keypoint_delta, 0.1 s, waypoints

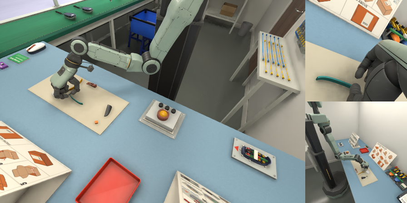R -363 591 495, 0 100 0, -74 0 -68, 4, tips 22 39 129, 24 73 130, 8 52 90, -13 48 80. Base. Camera 621, 9 76 64, 99 -11 0

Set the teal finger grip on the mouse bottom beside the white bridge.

R500516500499499500499499500t500501499i500500500m500500500r500500500 B500500500
